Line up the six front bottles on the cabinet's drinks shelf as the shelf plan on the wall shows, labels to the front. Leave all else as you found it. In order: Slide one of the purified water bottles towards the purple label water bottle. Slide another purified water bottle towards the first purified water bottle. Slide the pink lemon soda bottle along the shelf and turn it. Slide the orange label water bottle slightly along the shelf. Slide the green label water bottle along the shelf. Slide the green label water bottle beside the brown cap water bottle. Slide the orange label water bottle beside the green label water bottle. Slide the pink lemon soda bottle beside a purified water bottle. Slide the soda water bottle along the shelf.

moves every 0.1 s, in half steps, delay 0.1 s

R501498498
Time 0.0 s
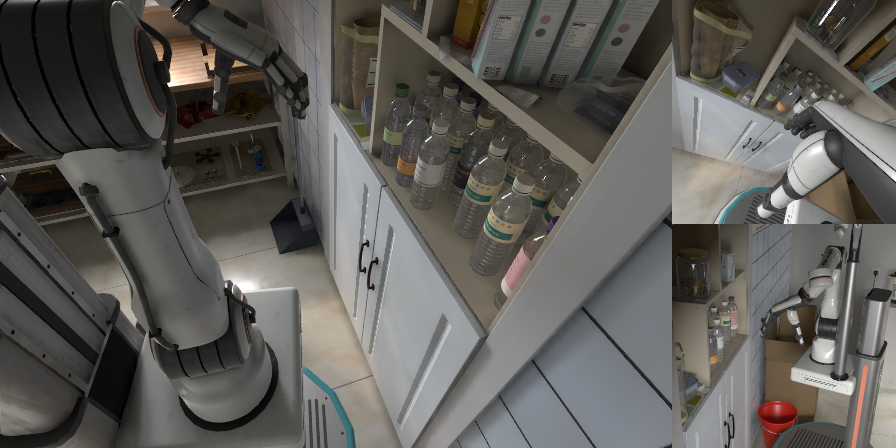C546 R462594423500600500600500509136t521485675i530648677m506649678r482650673l460647646e453530314

B496500500
B486500500
B472500500
B460501500
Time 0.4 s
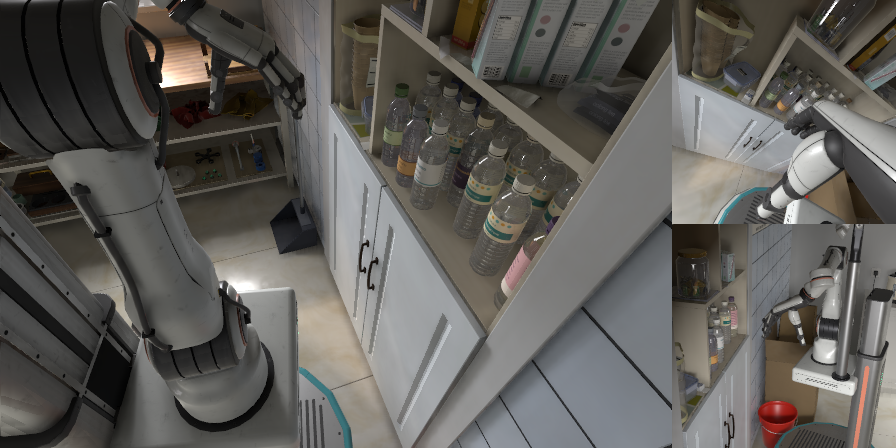C546 R459594422500600500600500509136t521485675i530648677m506649678r482650673l460647646e451530313

B450501501
B443501501
B441501500
B441501500
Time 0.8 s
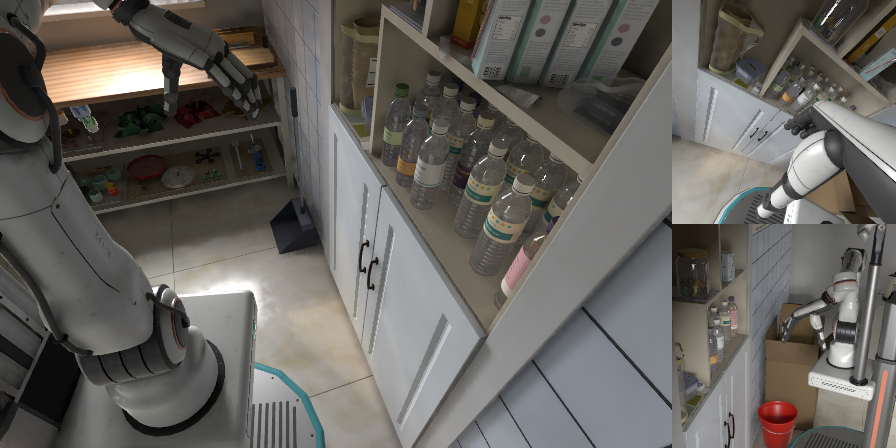C546 R435594421500600500600500509136t521485675i530648677m506649678r482650673l460647646e430530312

R503500497 B443500501
B451500501
B460501500
B471501500
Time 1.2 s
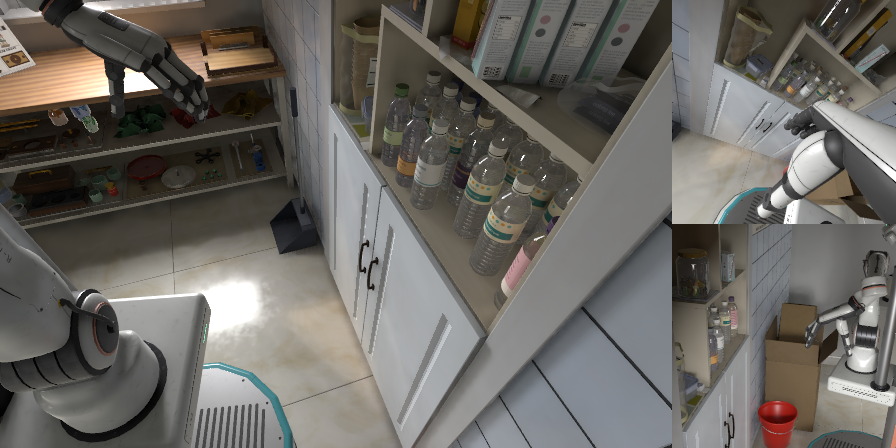C546 R411594419501600500600499509136t521484675i530648677m506649678r482650673l460647646e405530310

B485500500
hold
hold
hold
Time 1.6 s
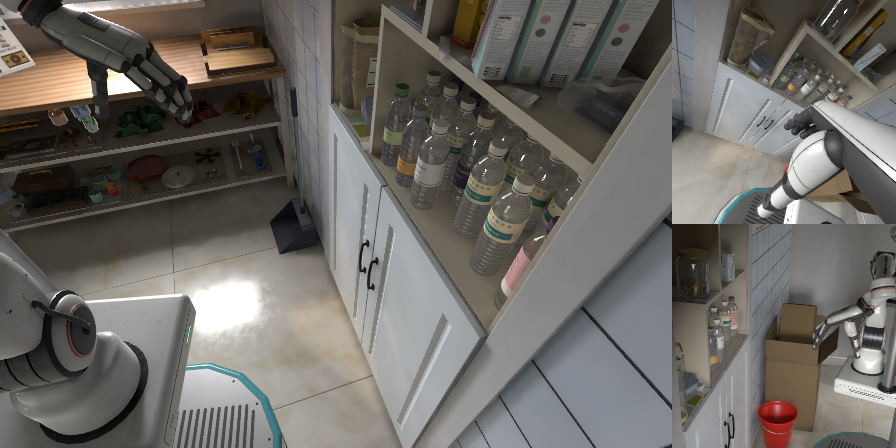C546 R406594418501600500600499509136t521484675i530648677m506649678r482650673l460647646e397530309

hold
hold
hold
hold
hold
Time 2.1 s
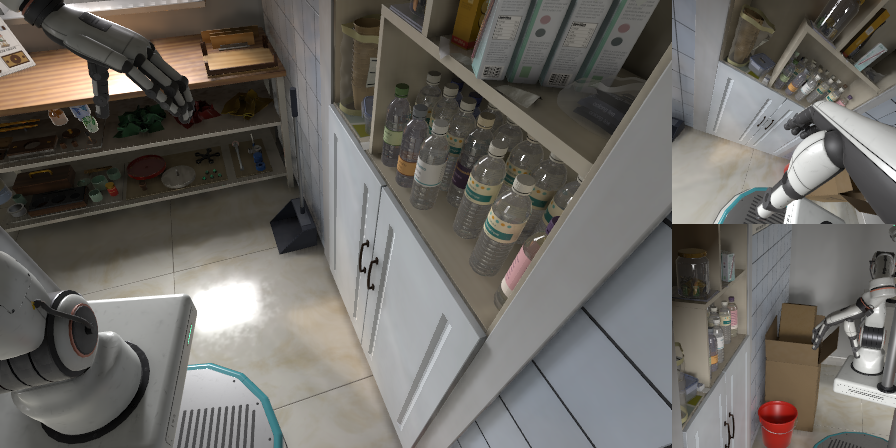C546 R406594418500600500600500509136t521484675i530648677m506649678r482650673l460647646e398530309

Ri499500500m500491500r500498500
Ri496500500m500463493r500472500l501489505
Ri493500500m501429466r501427480l505450508
Ri493500499m503429436r503415438l510415480
Rm503460446r503447427l509427438
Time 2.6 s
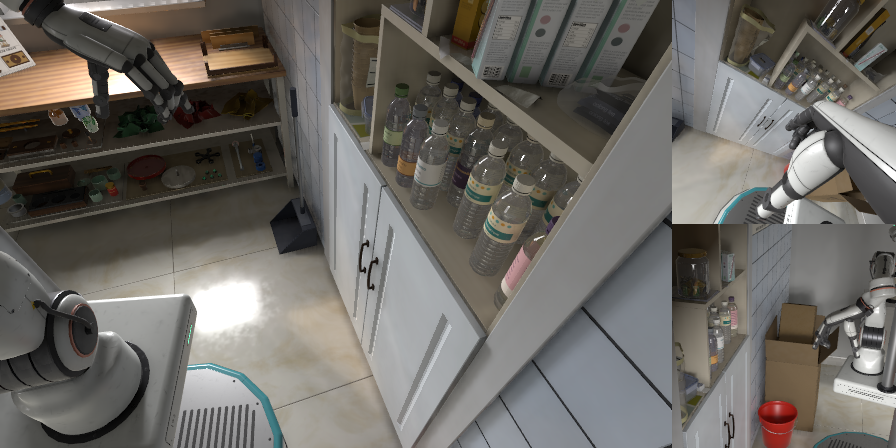C546 R406594418500600500600500509104t521484675i523647677m507574640r484571646l464588651e398530310

Rm502488472r502484454l505468436
Rm500497490r501499486l501497467
Rm500499492r501500497l500502490
R503500497t500502501i500499500r500501494l500501496
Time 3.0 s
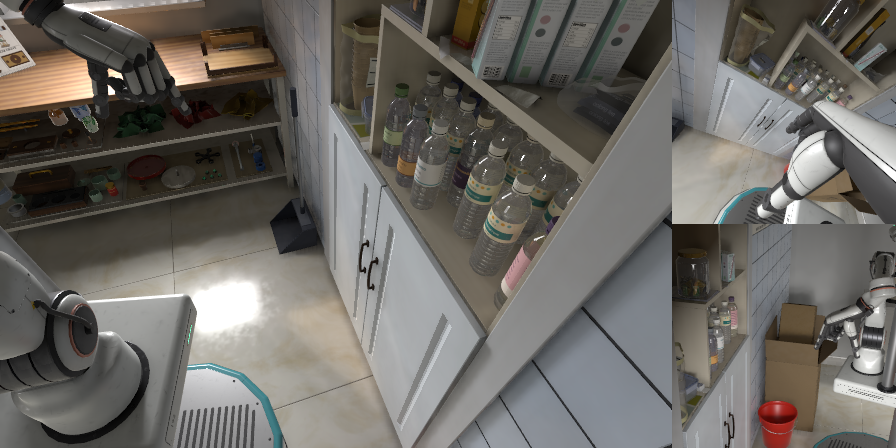C546 R406594419500600500600500509097t521484675i521643678m508561608r486556599l470555588e398530310

R518500496500494500500t500508501i500493500r500501495
R537502497498488499500t500511501i500492499
R556504498497480497500t500513501i500492499
R573506499496474494500i500491500
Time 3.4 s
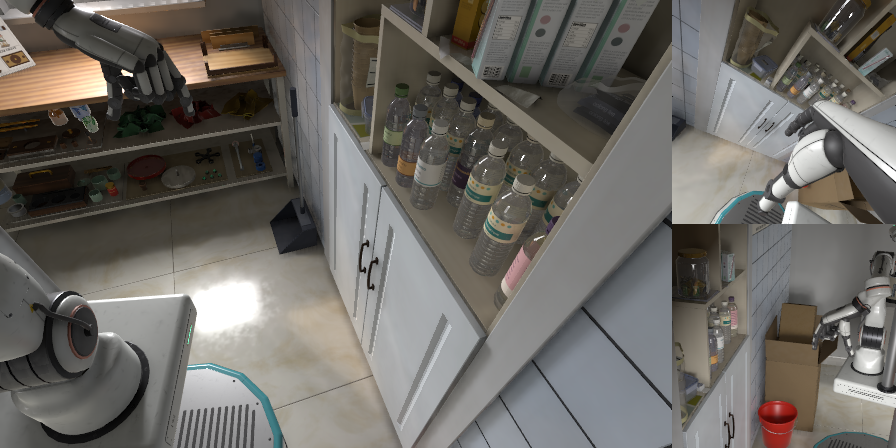C546 R411595418501600499599499516083t522493677i522634678m509562605r486557594l470556585e398530308

R589508495495468492500i500488500
R605510494495462490500t500504498i500488500
R610510492497460486500t500509500i500489500
R606510491498462482500t500511500i500488500
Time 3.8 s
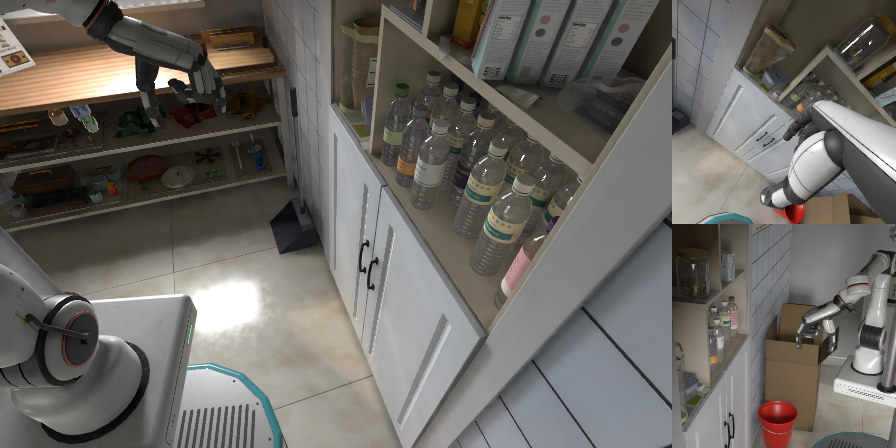C546 R432597418507600495591495541066t522503677i522619678m509562605r486557594l470556585e398530300

R604512490498464478500t500511500i500488500
R604512490499464474500t500510500i500495500
R602510489498466471500t500510500i500495500
R601508487498468471500t500510500
